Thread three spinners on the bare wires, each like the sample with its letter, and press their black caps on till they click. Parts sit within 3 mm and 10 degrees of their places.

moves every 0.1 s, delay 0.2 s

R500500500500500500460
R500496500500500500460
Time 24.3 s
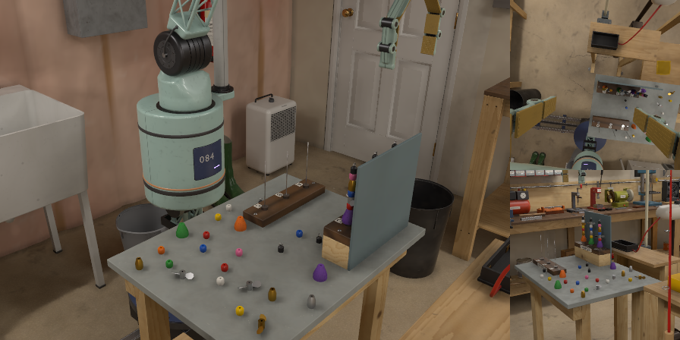C526 R587569541500600500431500427176e501447613

R500490500500500500460
R498488500500501500460
R495491499500501500460
R485500497500504500460
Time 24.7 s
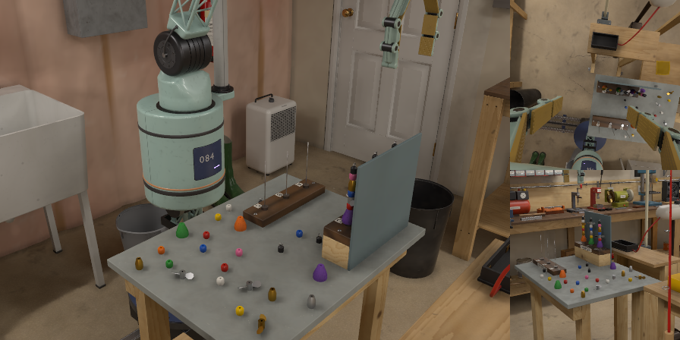C526 R587566541500600500431500427146e501447614

R473510495500509500460
R463519492500514500460
R458524489500516500460
R457527486500517500463
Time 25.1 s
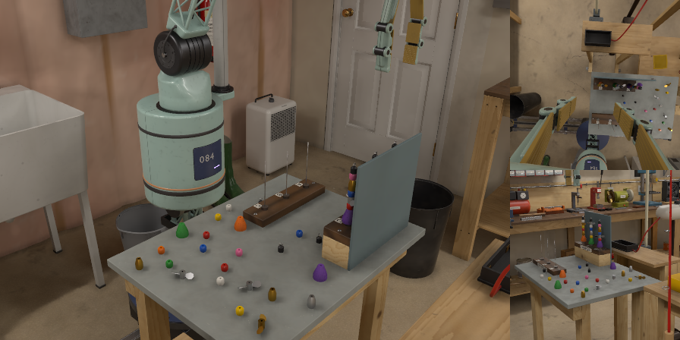C526 R578567539500600500424500435088e497445615

R457527484500517501500
R459529482500517501500
R461531481500516501500
R463533479500516502500
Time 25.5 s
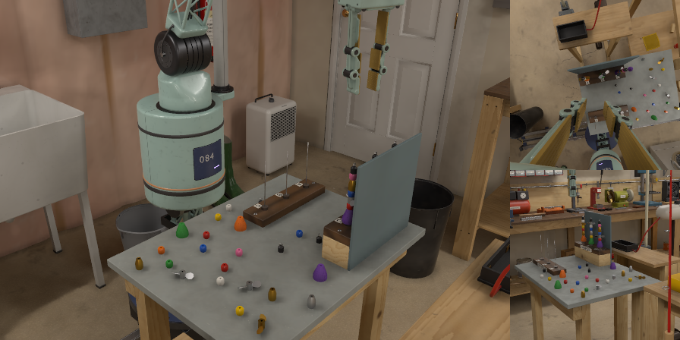C526 R559580533501600500410501457044e489443613

R466533477499517502500
R469534474499517501500
R471535473499517501500
R475537469499517501500
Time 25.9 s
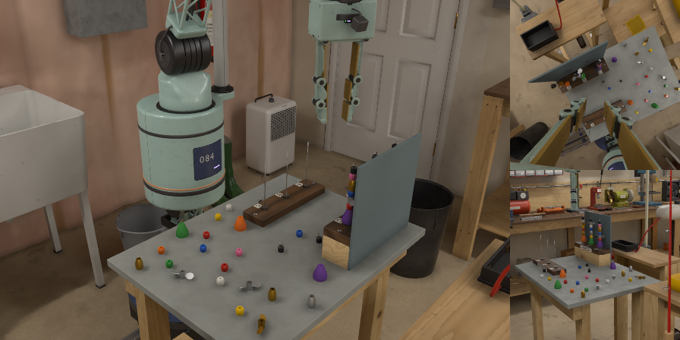C526 R543594523501600501402501482044e485445605

R479537469499516502500
R482538467498516502500
R487539465498517501500
R491538464498517501500
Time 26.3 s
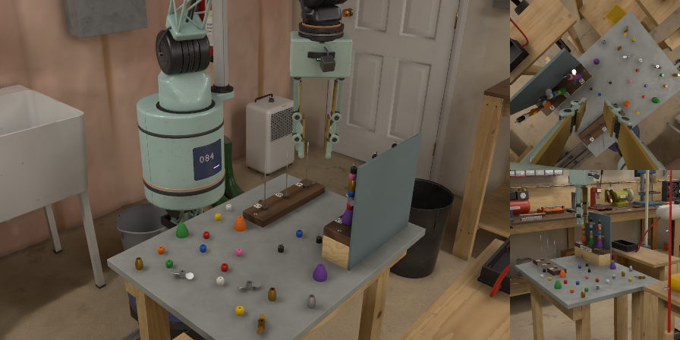C526 R532611510500600502400500508044e486452591

R495538463498517501500
R500539463498517500500
R503538462498516500500
R508536463498515500500
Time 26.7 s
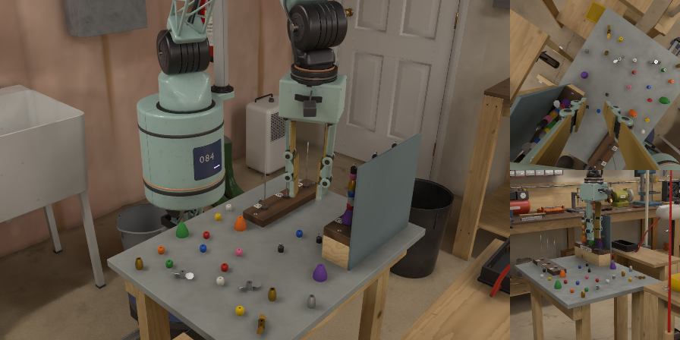C526 R528628494500600502406499534044e488463574

R511533466497515500500
R512528471497513500500
R511523478497510500500
R509516485497506499500
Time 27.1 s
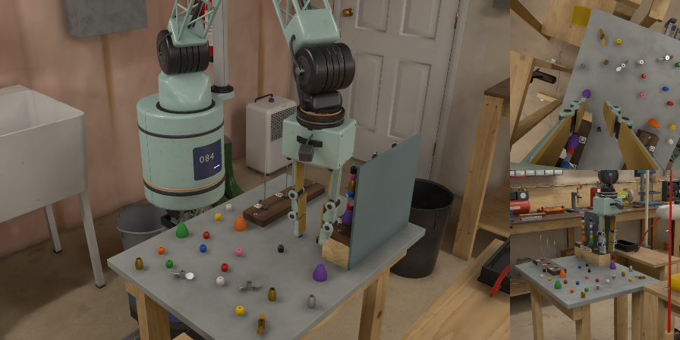C526 R531643479500600502417498555044e493478558

R506510492498503499500
R504505497
R502503499
hold
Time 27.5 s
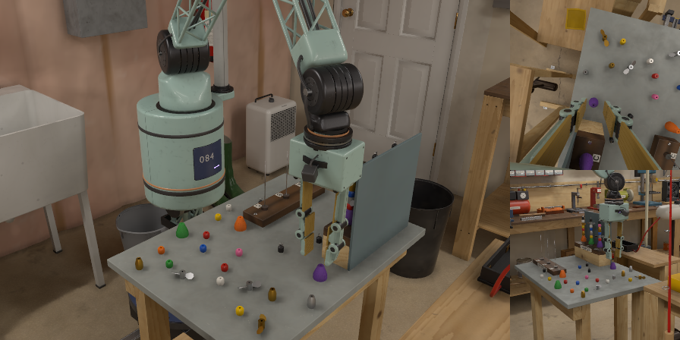C526 R534650473500600501422499562044e496486551

hold
hold
R501504500
R501509500
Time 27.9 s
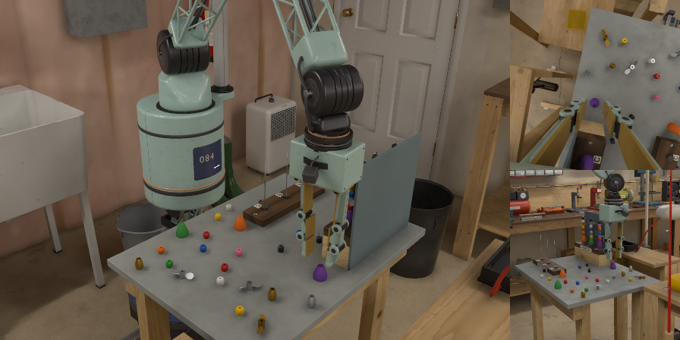C526 R534650473500600500421500562044e497486551

R500517500
R500522500
R500522500
R500518500
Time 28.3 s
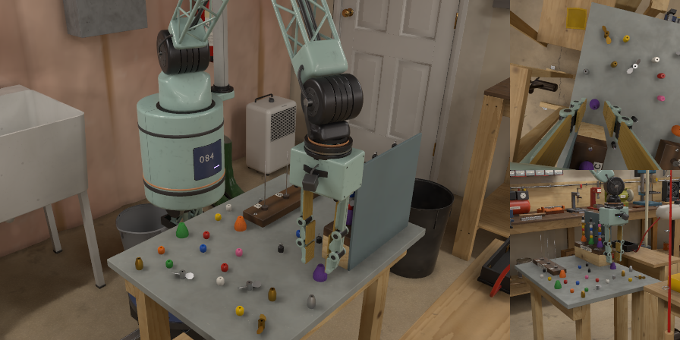C526 R534655473500600501421500562044e498488550

R500511500
R500507500
hold
hold
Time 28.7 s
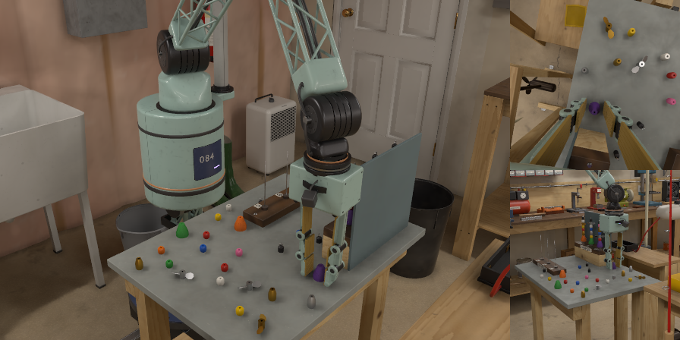C526 R535663473500600501421499562044e499492546

hold
R500500500500500500481
hold
hold
hold
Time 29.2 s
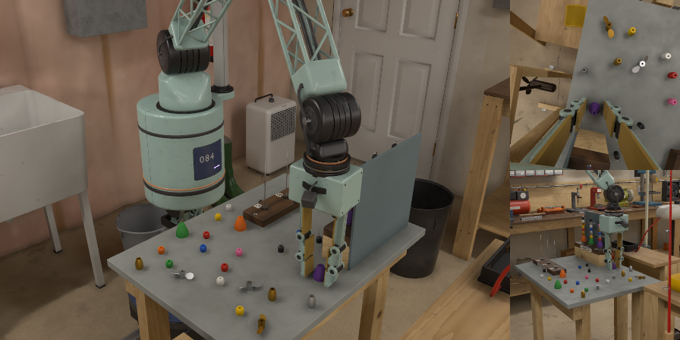C526 R534663473500600500421500562043e499493546

hold
hold
R500500500500500500495
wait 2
R500493500
R500484500
R499471504
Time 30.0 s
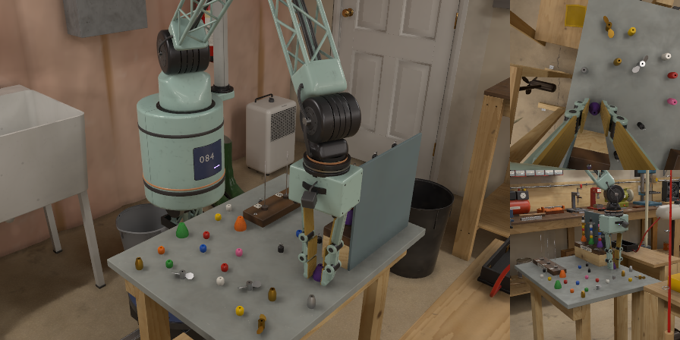C526 R534663473500600501421500562029e499493546

R497461508500501500500
R492455516500502500500
R489455524
R486460531501501501500
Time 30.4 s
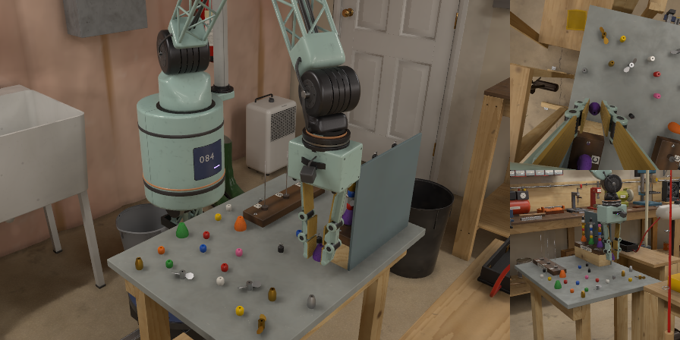C526 R533649476500600499422501563029e497485552

R483465537502502501500
R481471541
R480476543503501501500
R479481545503502501500
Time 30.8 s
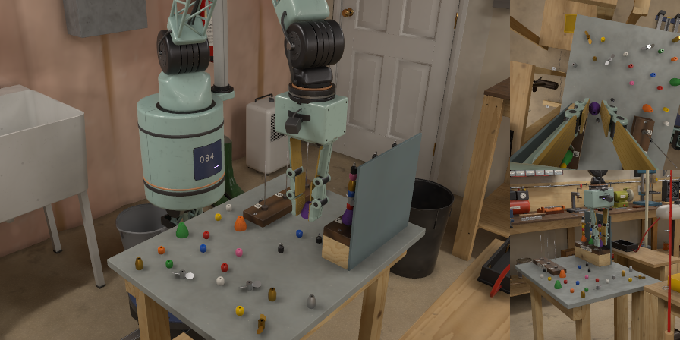C526 R527632490501600498424502565029e490468567

R478484547
R478488549502501501500
R478491549502502502500
R479495546503502502500
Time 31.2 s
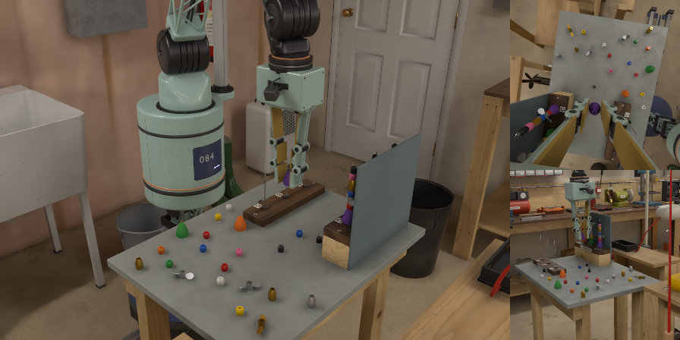C526 R518623510501600498425502566029e482455583

R480498543503501501500
R484501535
R488502527502501501500
R492503518
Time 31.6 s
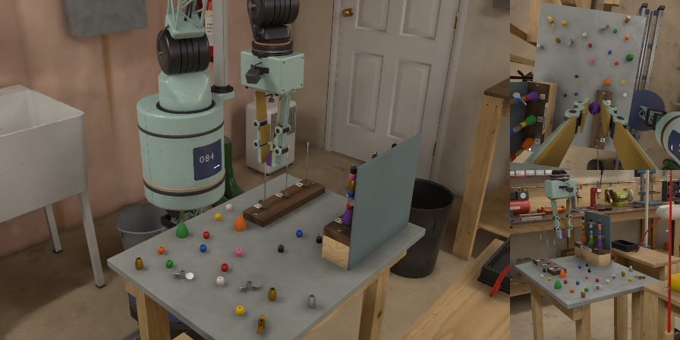C526 R509621530501600498427502568029e476446597

R495502511
hold
hold
hold
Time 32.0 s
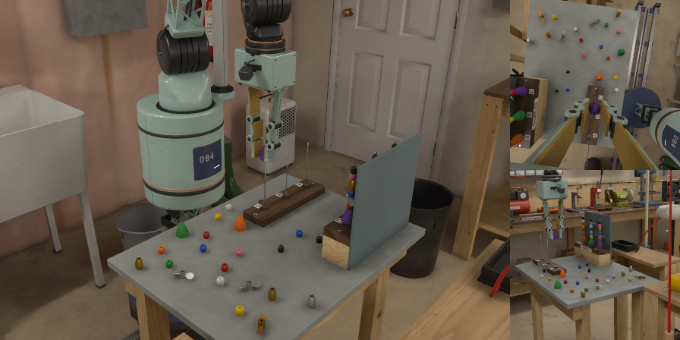C526 R506622537500600499427500569029e474443602

hold
R500502501
R500505501
R500507500
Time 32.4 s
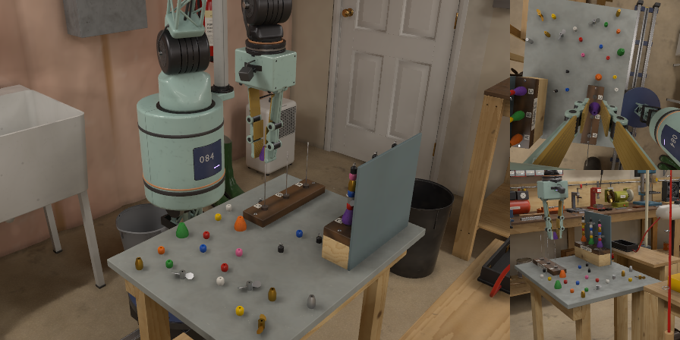C526 R506622537500600500427500569029e474444601

R500509500
R500515500
R500522500
R500531500
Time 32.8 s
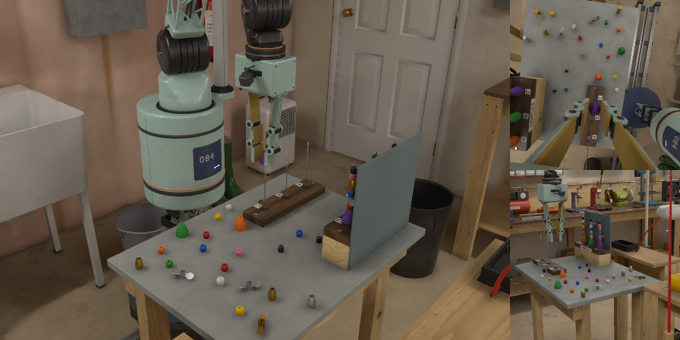C526 R506626537500600500427500568029e475445599

R500537500
R500540500
R500538500
R500532501
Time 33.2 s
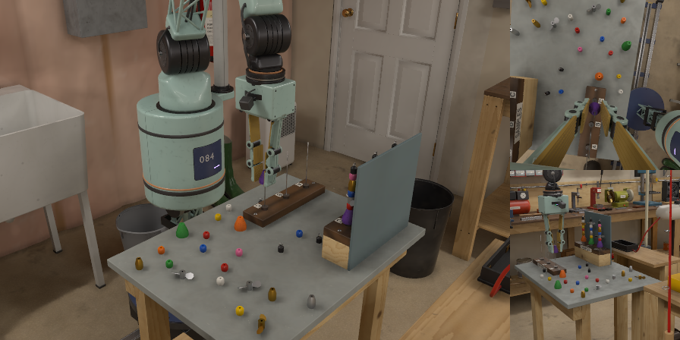C526 R506640537499600501427499568029e480451589

R500525501
R499516500
R500510500
R500504500
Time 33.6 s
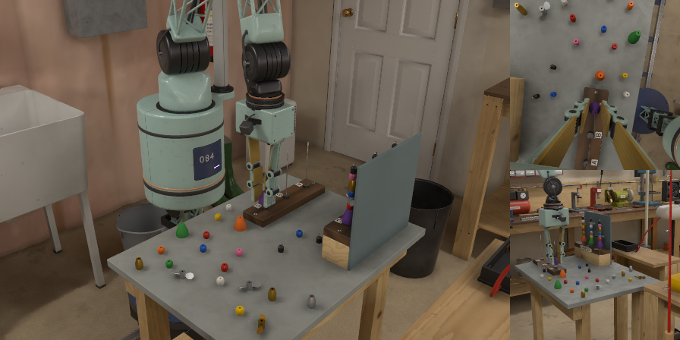C526 R506654537500600500427500569029e486459578

hold
hold
R500500500500500500510
R500500500500500500509
hold
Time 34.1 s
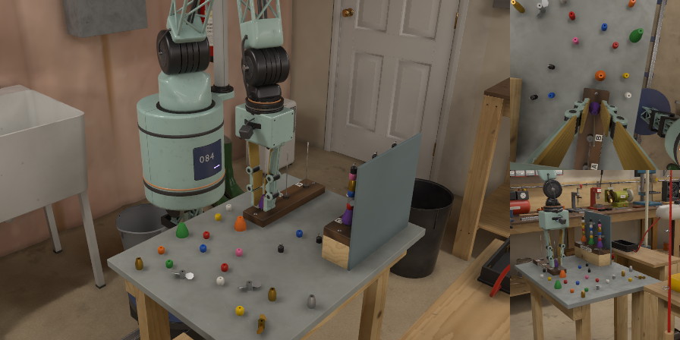C526 R506655537500600500427500568029e487461576

hold
hold
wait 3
R500493500
R500485500
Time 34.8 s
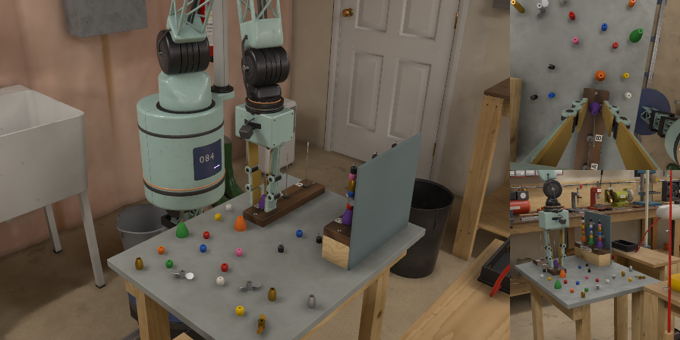C526 R506655537500600500427500568038e487461576

R500471500
R500461499
R500458500
R500463500
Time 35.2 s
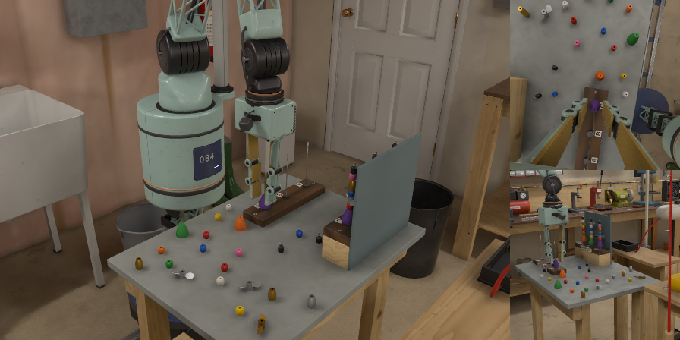C526 R506649537500600500427500568038e484456581

R499471500
R497479498
R490492492
R481505486
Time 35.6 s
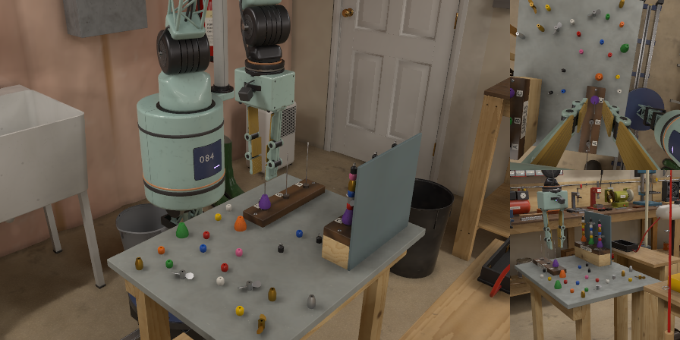C526 R505632537500600499427501568038e477448594

R472517479
R467525475
R464528474
R463529474
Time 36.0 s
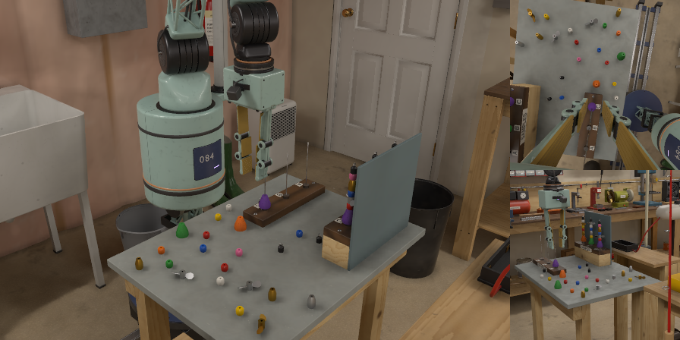C526 R498633532500600500427500568038e473449590

R465528474
R468526477
R474521482
R479516485
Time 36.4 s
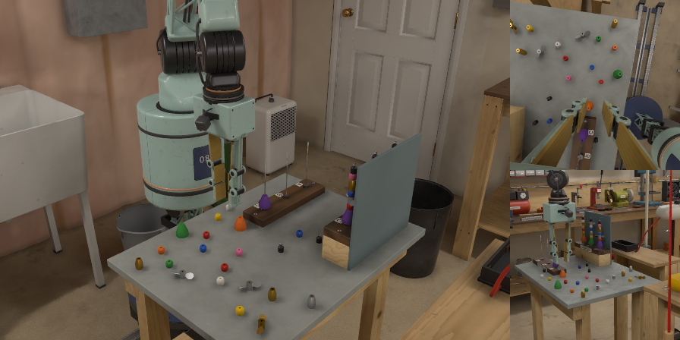C526 R482645520501600501427500568038e467457574

R486510489
R492506494
R496502498
hold
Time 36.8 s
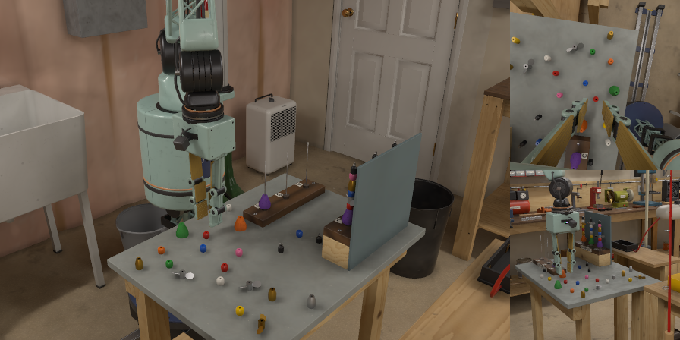C526 R473653513501600501427500568038e462463565

R500500500
hold
R500501500500500500492
R500506500
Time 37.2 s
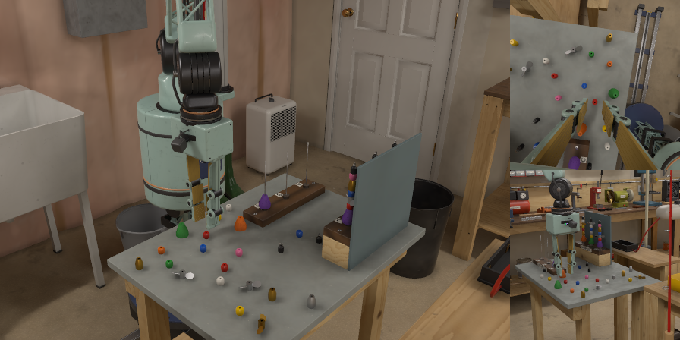C526 R472653513500600500427500568038e462463564

R500512500
R501518500
R500520500
R500516500
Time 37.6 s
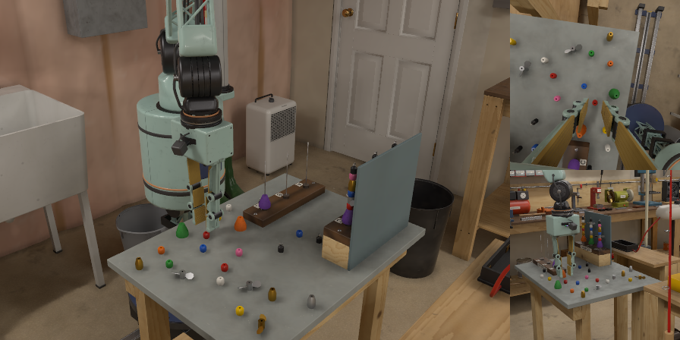C526 R472656513500600500427500568031e462465562

R500510500
hold
hold
hold
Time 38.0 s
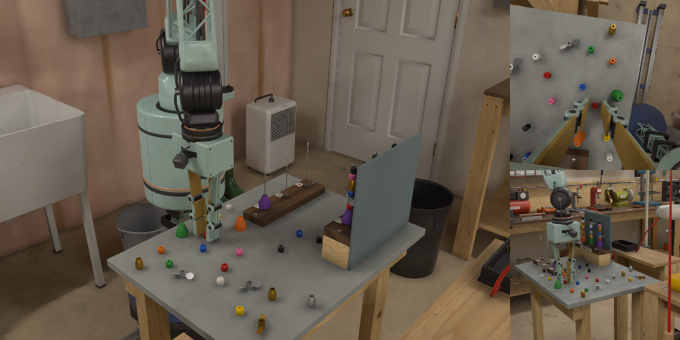C526 R472663513500600500427500568030e463469557

hold
R500501500500500500481
hold
hold
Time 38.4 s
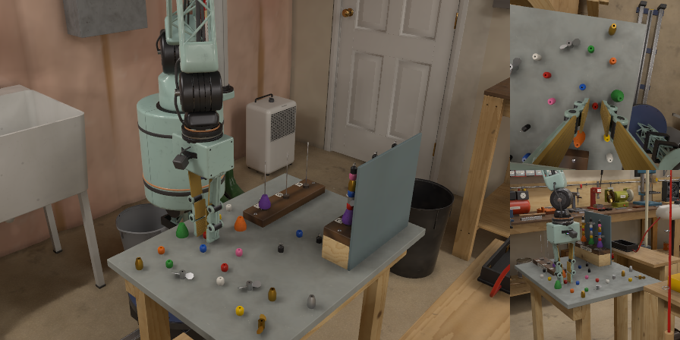C526 R472663513500600500427500568030e463469557

hold
hold
hold
R500494500500500500495
R501486501
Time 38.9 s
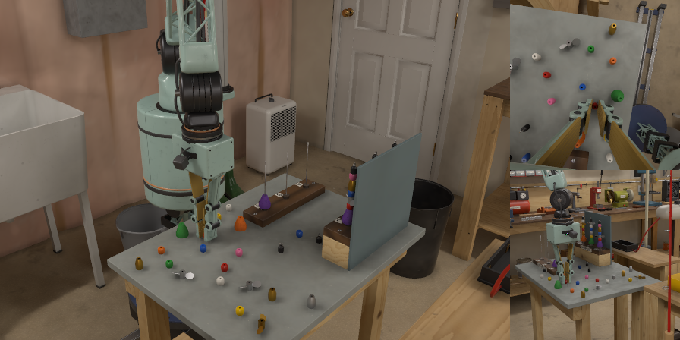C526 R472663513500600500427500568015e463469557

R507475505
R513468510
R520463515
R525462519
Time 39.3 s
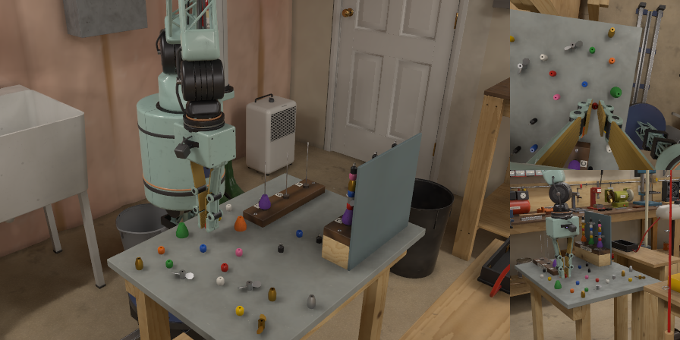C526 R474655514500600499427501569015e463465562

R529464521
R531466523
R532468524
R532470524
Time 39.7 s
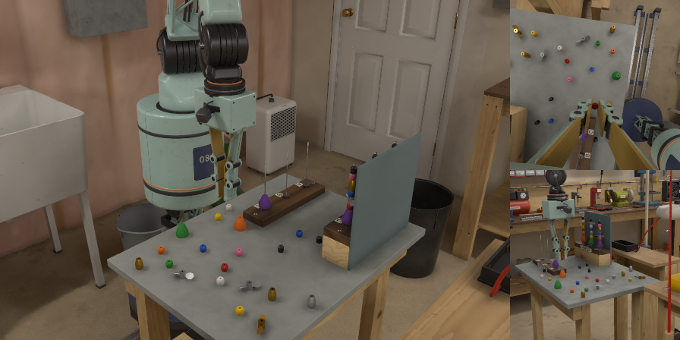C526 R485639523499600499427500569015e467454579

R531473523
R529478521
R524484518
R520490514
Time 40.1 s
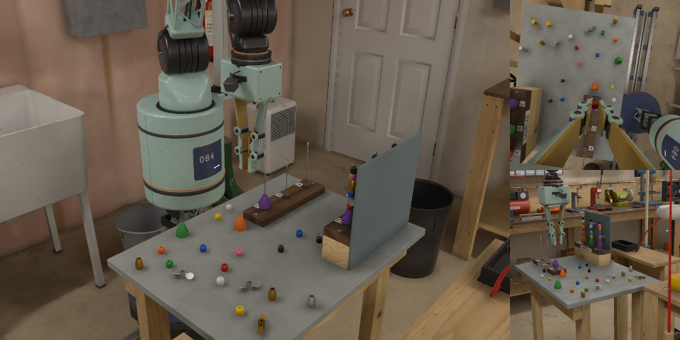C526 R499626533499600498427500569015e472446595

R514495509
R508500506
R503502503
R501501501
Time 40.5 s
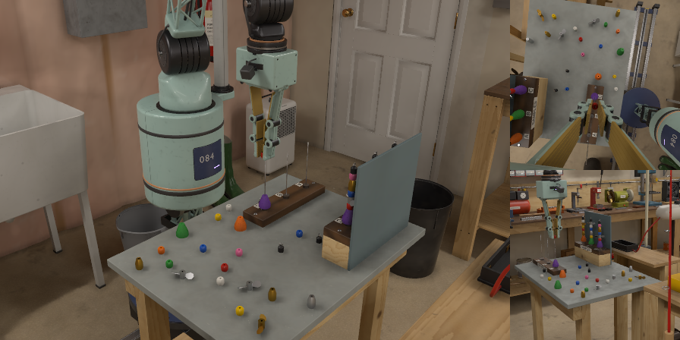C526 R507622538499600499427500568015e474443602

hold
hold
R500502499
R500505499
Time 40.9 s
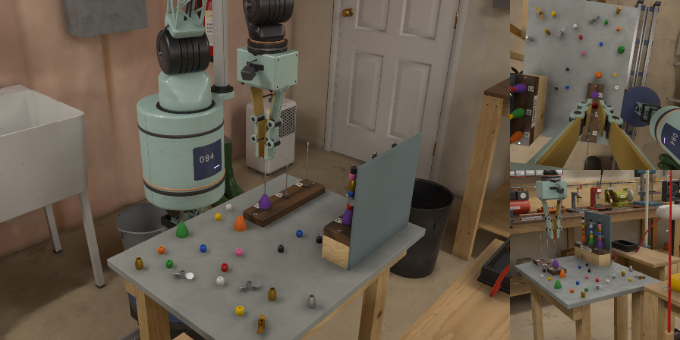C526 R507622539500600500427500568015e474443602

R501508500
R501509500
R500515500
R499524500
